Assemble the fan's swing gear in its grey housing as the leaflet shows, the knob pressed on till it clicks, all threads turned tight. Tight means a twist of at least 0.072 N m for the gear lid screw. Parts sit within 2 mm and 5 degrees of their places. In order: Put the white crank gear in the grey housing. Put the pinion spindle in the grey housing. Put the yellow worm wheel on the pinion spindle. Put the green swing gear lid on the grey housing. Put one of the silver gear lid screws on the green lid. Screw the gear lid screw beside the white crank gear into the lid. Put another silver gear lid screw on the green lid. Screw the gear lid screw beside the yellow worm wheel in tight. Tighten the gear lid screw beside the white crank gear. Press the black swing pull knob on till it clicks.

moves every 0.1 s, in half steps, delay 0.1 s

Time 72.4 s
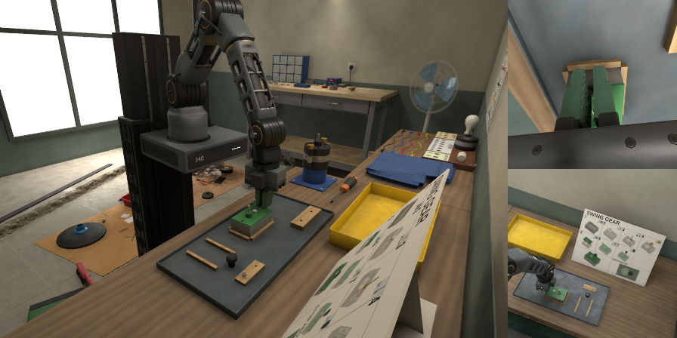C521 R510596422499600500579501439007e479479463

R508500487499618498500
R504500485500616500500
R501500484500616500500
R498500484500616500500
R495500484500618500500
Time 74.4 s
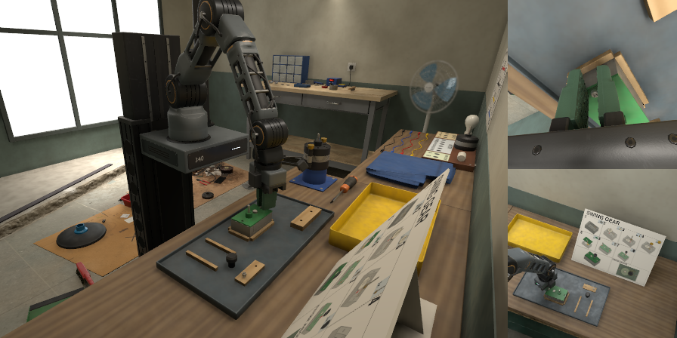C521 R511596422500600500560500420013e479480462

R490500507498408501487
R494500505498442501500
R500500500500484500500
R505500496500536500500
R508500494500578500500
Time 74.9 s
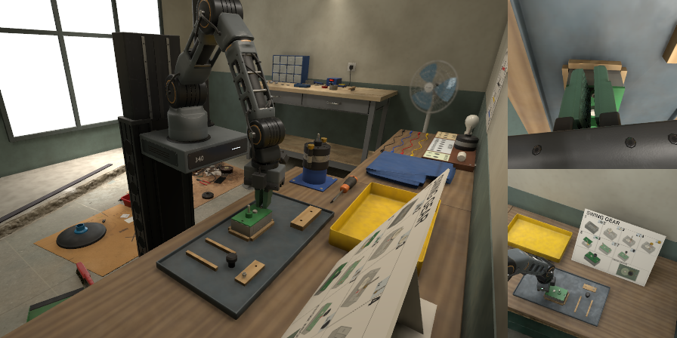C521 R509596423500600500587500451007e478479463

R508500491500594500500
R507500490502600499500
R506500488502600499500
R503500488500598500500
R500500487500598500500
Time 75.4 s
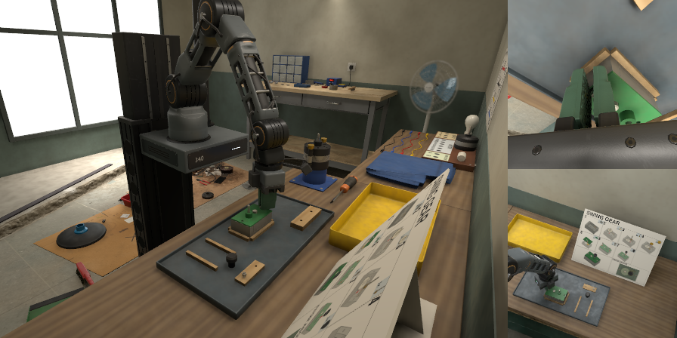C521 R511596420500600500515500401007e479480461

R498500487500600500500
R496500488500598500500
R493500488500600500500
R492500489500598500500
R491500492500592500500
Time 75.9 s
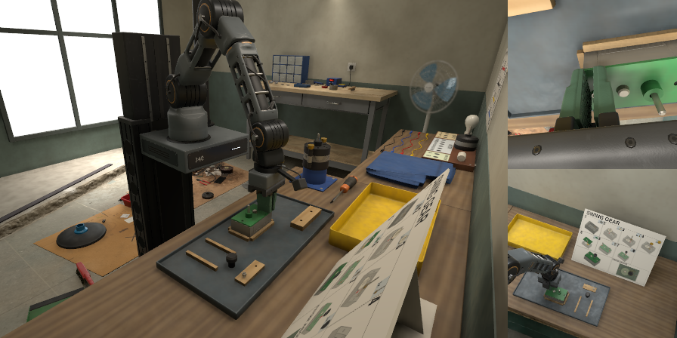C521 R510596417500600500429500430007e479481460

R494500495499556498500
R499500498500520500500
hold
R500500500
R500500500500500500510
R500500500500500500506
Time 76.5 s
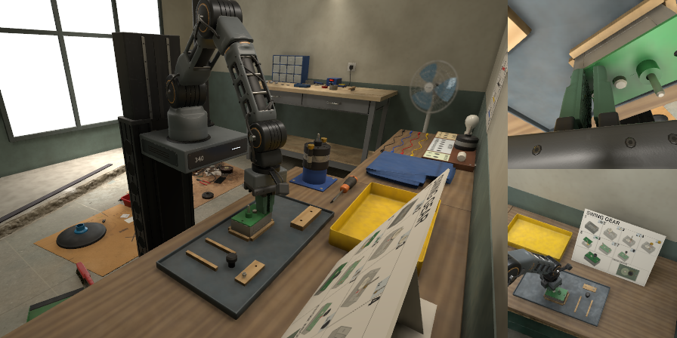C521 R509596416500600500413500451007e478481460

hold
hold
hold
hold
R500498500
R499480498
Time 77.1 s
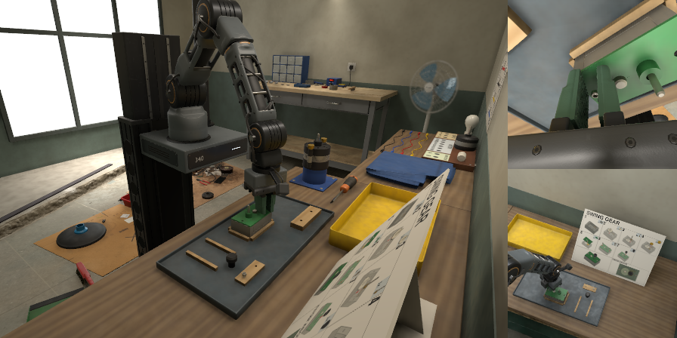C521 R509596416500600500413500451013e478481460

R498460491500498500500
R493448468
R489450441500498500505
R485466416500496500500
R483484400
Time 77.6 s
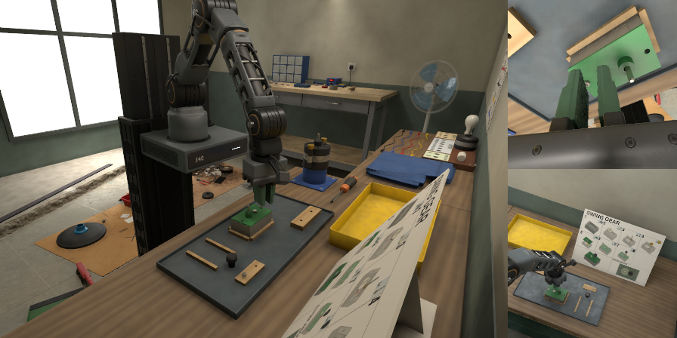C521 R508586409500600500414500449013e475478460

R479502396500498500500
R479512396498496501500
R481520397
R482526399500498500500
R483534403499498498500
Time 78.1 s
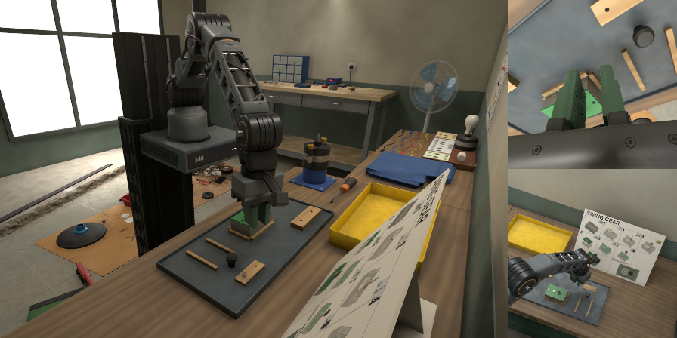C521 R503586381500600500415500447018e473493446

R484538412497496500500
R489538438
R495532466
R498518487
R500506497
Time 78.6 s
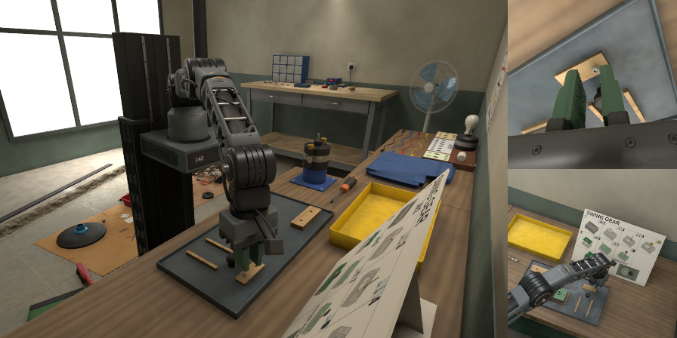C521 R500596361500600500417500445018e471519436

hold
hold
hold
R500516497
R502530496
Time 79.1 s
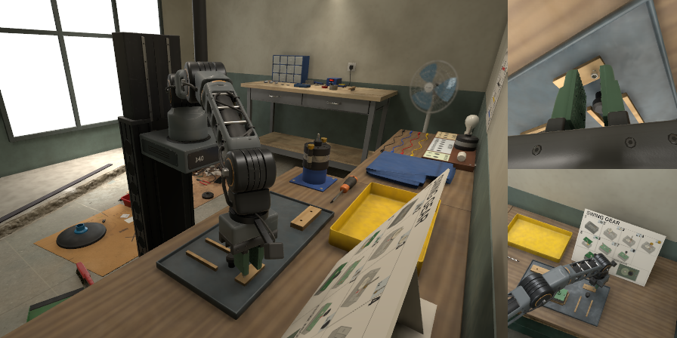C521 R500597361500600500417500445018e471520435

R502536496
R502528499
R500516500
R500506500
R500500500
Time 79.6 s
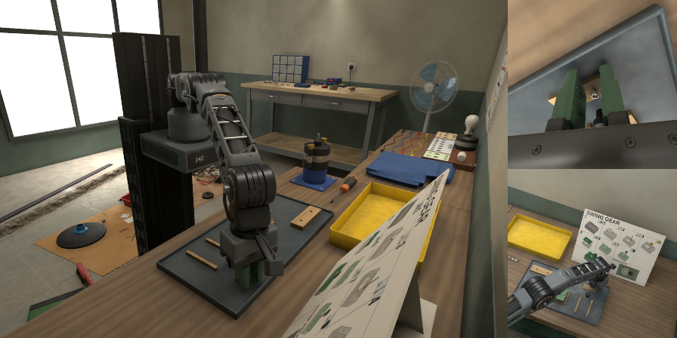C521 R500604360500600500417500445018e472525435

R500500500500498500482
hold
hold
hold
hold
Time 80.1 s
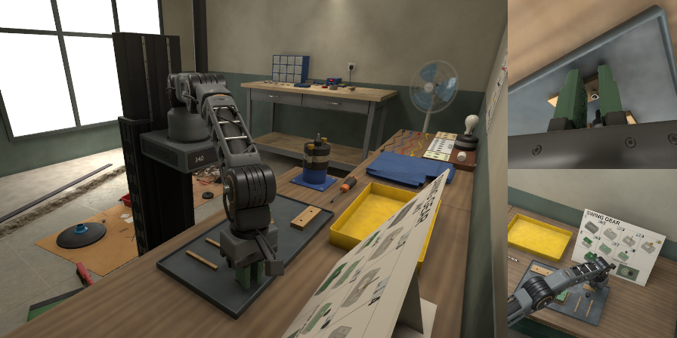C521 R500604360500600500417500444008e472525435

hold
R500496500
R500484500
R500470503
R499462518500498500500
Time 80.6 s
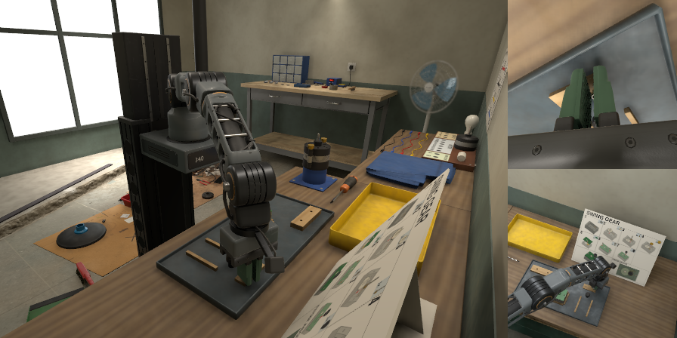C521 R500601360500600500417500444007e472524435

R499464538500496500500
R498468564500492500500
R496474585503492500500
R495480596503492500500
R495486601501492502500
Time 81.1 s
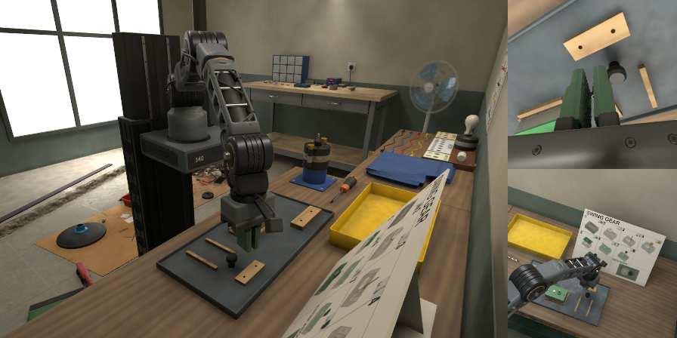C521 R499593376500600500420500440007e471501441

R496492598500492500500
R496496588502492499500
R496504565503492500500
R498510541501494502500
R499508518
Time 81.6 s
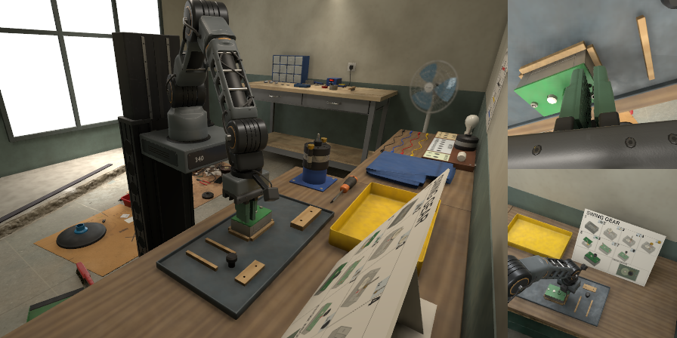C521 R498592399500600500425500434008e471483453

R499502506
hold
hold
R502502499
R502506499
R502508499
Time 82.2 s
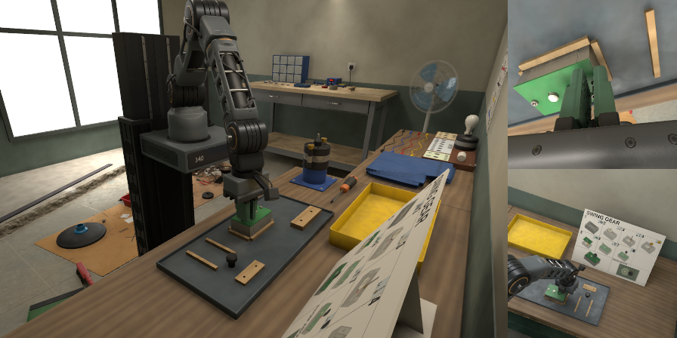C521 R498593400500600500425500434008e471483454

R502508499
R500508500
R501508502
R501508502
R500508500
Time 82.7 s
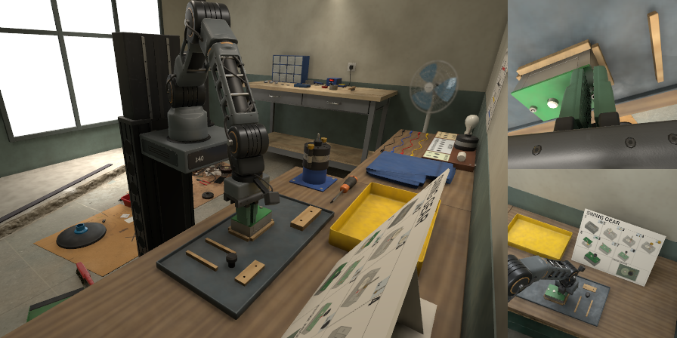C521 R498595400500600500425500434008e472484453

R500508500
hold
hold
R496504498502548499500
R489502496502598499500
R486502495500616500500
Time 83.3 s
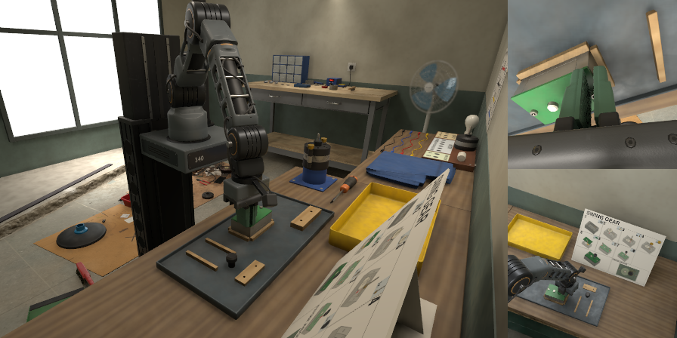C521 R497596399500600500411500454008e471485452

R484502499500618500500
R487502502499616498500
R486502505500616500500
R489502508500618500500
R491502512500618500500
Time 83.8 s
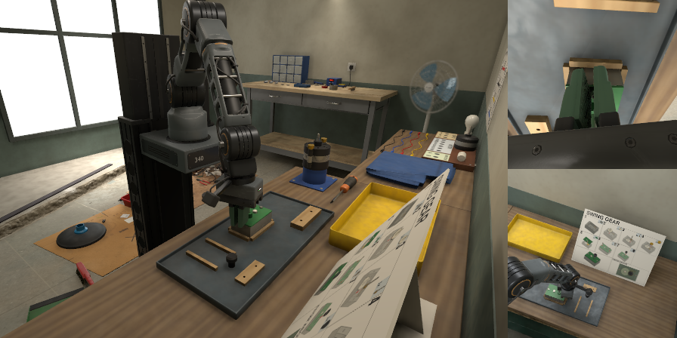C521 R494596399500600500413500549008e470484452

R492502513500616500500
R496502515500614500500
R499502516502614499500
R504502515502610499510
R504502509500570500505
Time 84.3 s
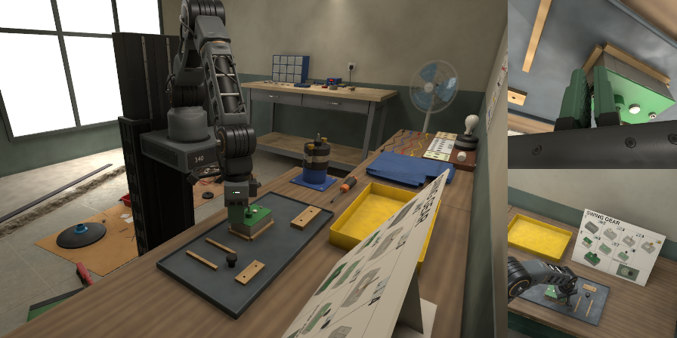C521 R492596403500600500515500599008e469482454

R502502503500518500500
R501502494500456500500
R500502487500408500500
R501500484500386500500
R502500486500382500500
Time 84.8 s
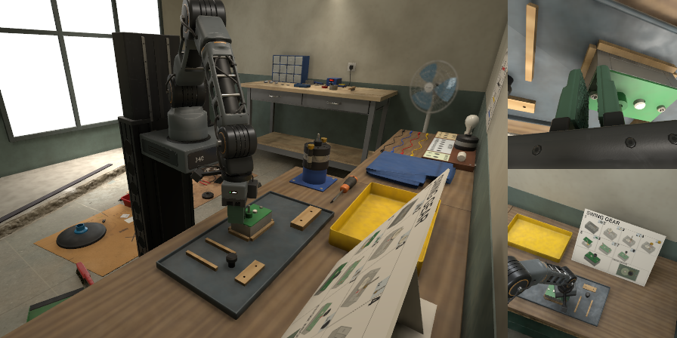C521 R492596403500600500501500600013e469483453

R505500486500382500500
R509500488500382500500
R511500492500384500500
R515498494498384501500
R515498496498384501500
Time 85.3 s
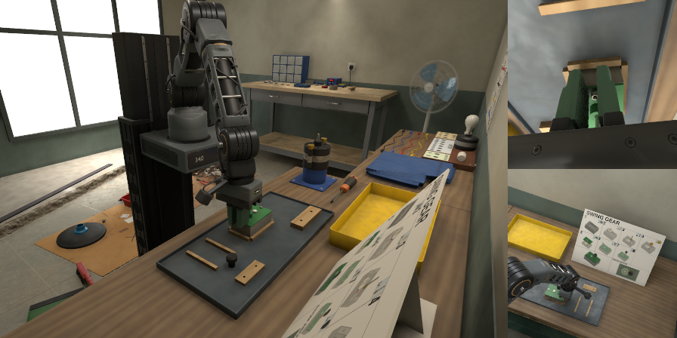C521 R495596399500600500407500536013e470485452

R514500499500382500500
R515500504501384502500
R513500508500390500487
R506500505500430500500
R500500500500480500500
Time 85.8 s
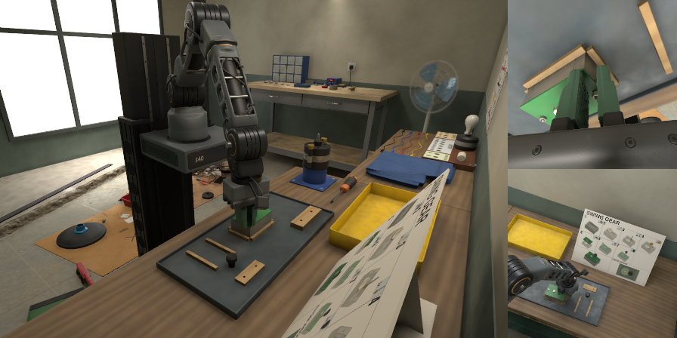C521 R498596400500600500418500443013e472485452

R495500496500544500500
R491500494500594500500
R486500495500614500500
R486500498500618500500
R487500502500614500500
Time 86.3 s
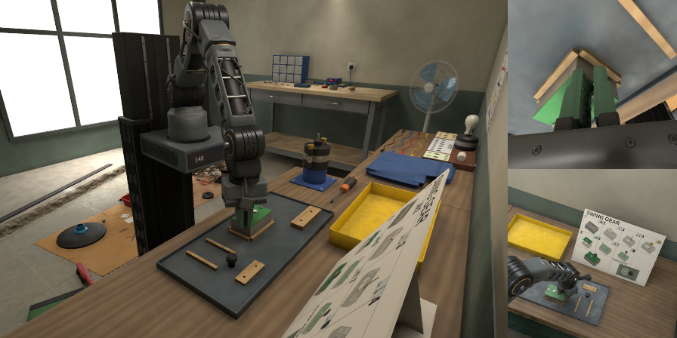C521 R496596399500600500401500485008e471485452

R486500505500616500500
R489500508500618500500
R490500510500616500500
R492500513499616498500
R495500514499616498500
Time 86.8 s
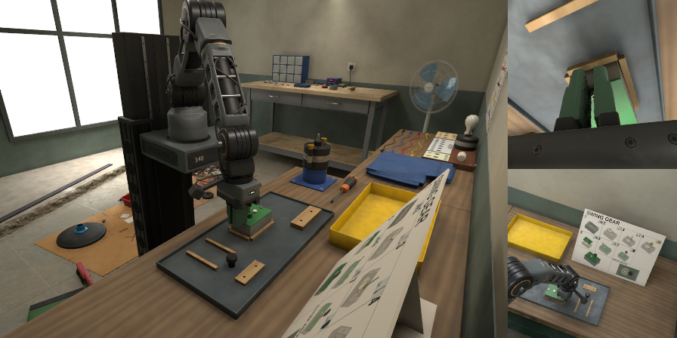C521 R493596401500600500442500581008e469484452

R499500516502616499500
R501500514502608499510
R502500509502570499505
R502500503500520500500
R499500496500458500500
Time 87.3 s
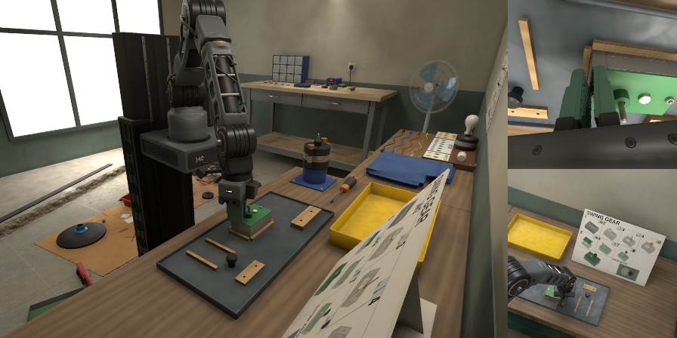C521 R492596404500600500534500594008e469482454

R499500488500408500500
R501500484500386500500
R504500485500382500500
R506500488501382502500
R509500488501382502500
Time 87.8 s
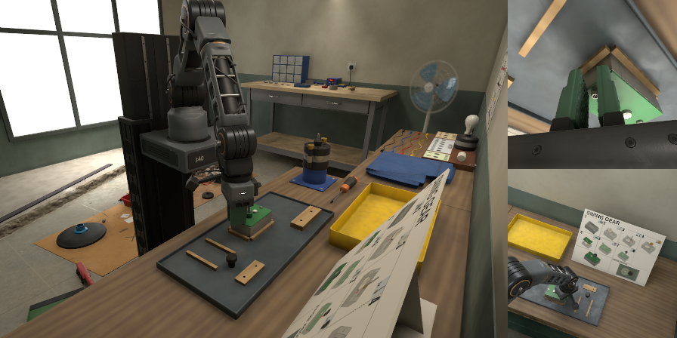C521 R493596401500600500448500586013e469484452

R511500492500384500500
R514500495500384500500
R515500496500384500500
R514500499500384500500
R515500504500382500500
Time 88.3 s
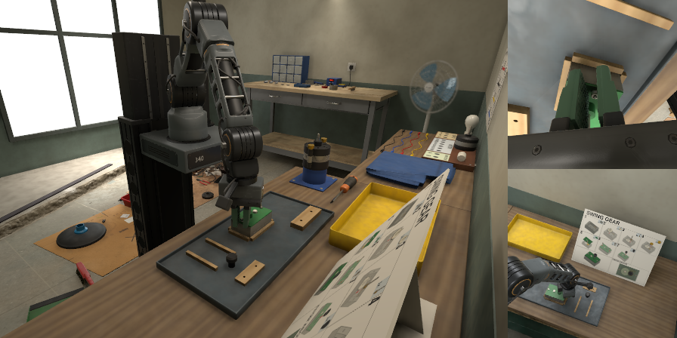C521 R496596399500600500400500492013e471485452

R513500508498390501487
R508500504498432501500
R501500502500472500500
hold
R500500500
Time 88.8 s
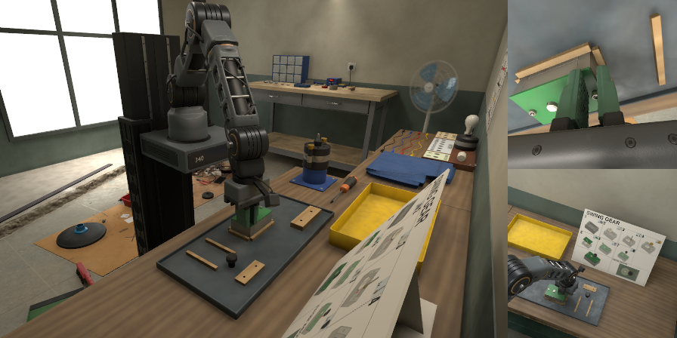C521 R498596400500600500426500433010e472485452

hold
hold
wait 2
R495500496500550500500
R489500496500598500500
R486500495500614500500
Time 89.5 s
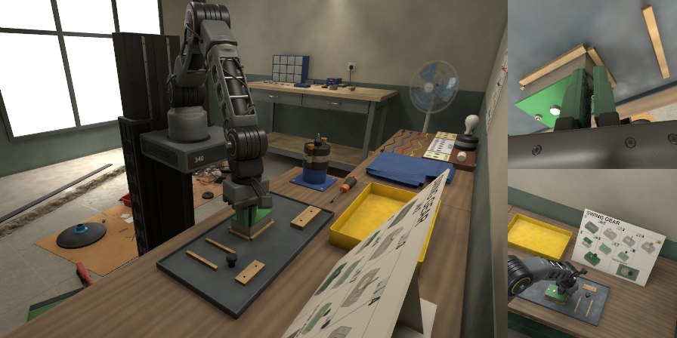C521 R497596399500600500407500464008e471485452

R486500498500616500500
R487500502499616498500
R486500505500618500500
R489500508502616499500
R491500512500616500500
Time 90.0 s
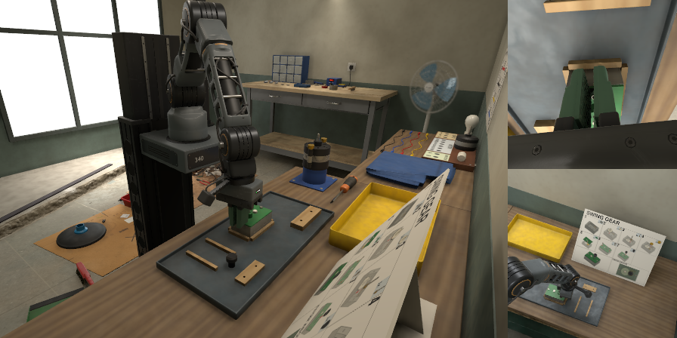C521 R494596400500600500418500558008e470484452

R492500513500618500500
R496500515500616500500
R499500516499616498500
R501500514500610497510
R503500510502570499505
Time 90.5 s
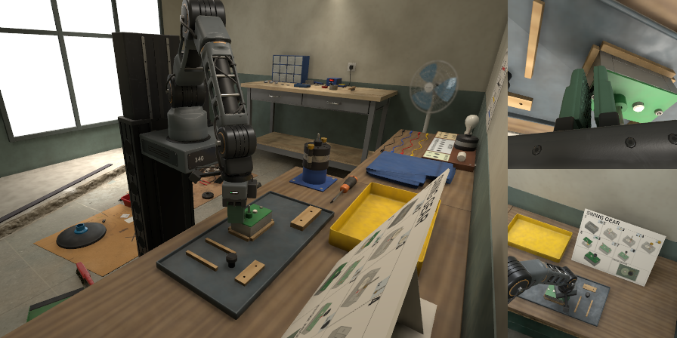C521 R492596404500600500524500597008e469482453

R502500503500518500500
R499500496500456500500
R499498488500408500500
R501500484500386500500
R504500485500382500500
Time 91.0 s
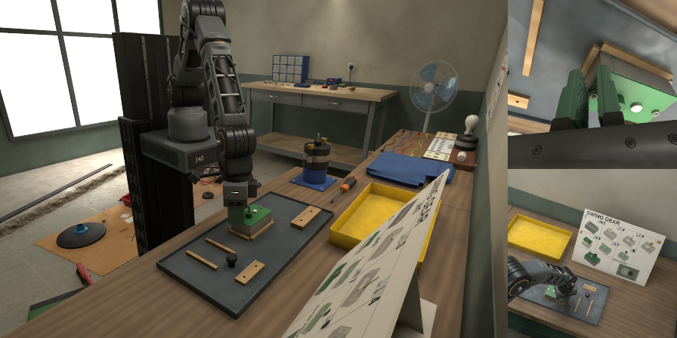C521 R492596403500600500490500599013e469482453

R505500486501382502500
R509500488500384503500
R513500490498382501500
R515500494500382500500
R513500498500384500500
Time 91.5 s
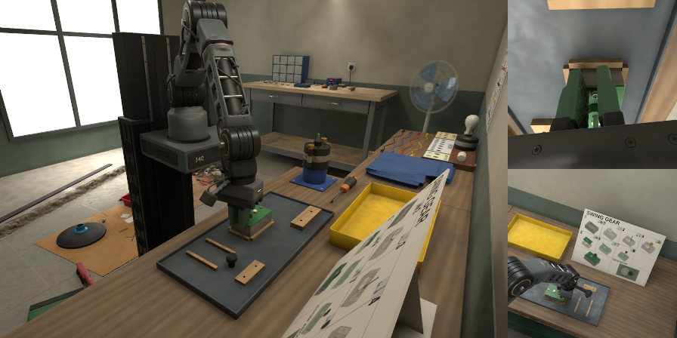C521 R495596399500600500406500535013e470484452

R514500499500384500500
R515498504500382500500
R513500508500392500487
R506500505500430500500
R501500502500480500500
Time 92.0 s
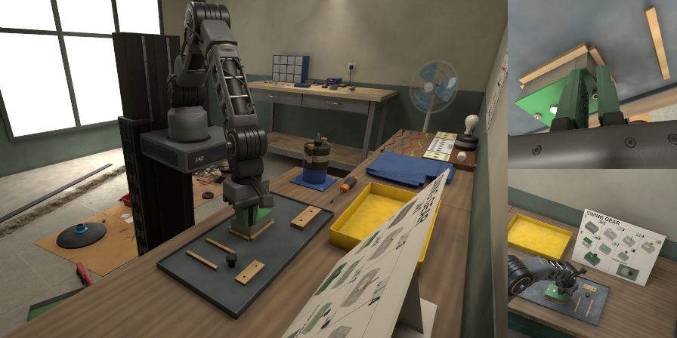C521 R498596400500600500422500437013e472485452

R495500496500542500500
R490500493500592500500
R486500495500614500500
R484500499500618500500
R485500504500618500500
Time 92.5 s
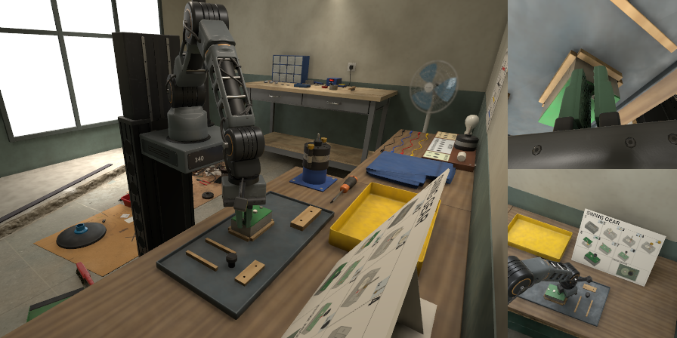C521 R496596399500600500400500495008e471485452

R486500505502618499500
R487500510502618499500
R490500510500616500500
R492500513500616500500
R495500514500616500500
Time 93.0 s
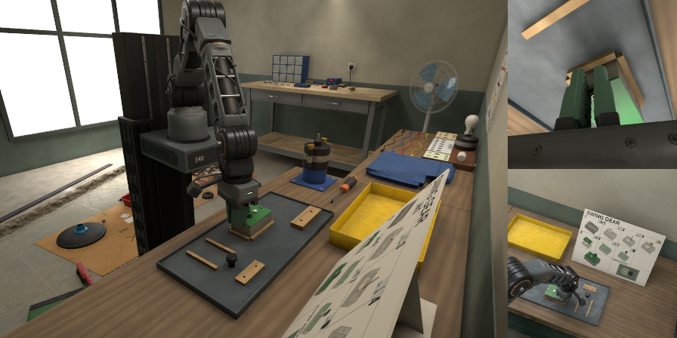C521 R492596401500600500461500592007e469483452

R499500516500616500500
R502500513500608500510
R504500509500570500505
R502500503499520498500
R498500494500458500500
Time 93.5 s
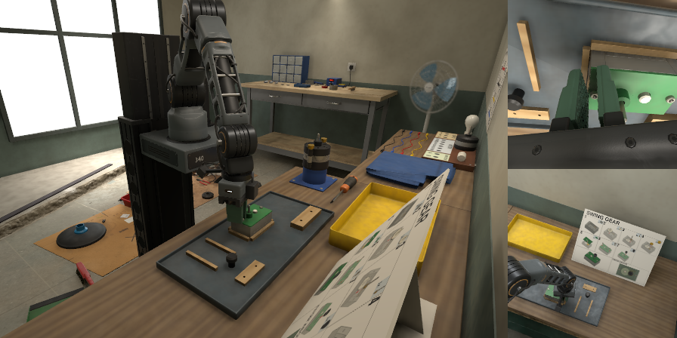C521 R492596404500600500534500594017e469482454

R497500490500408500500
R501500484500386500500
R504500485500384500500
R506500488501384502500
R509500488501384502500
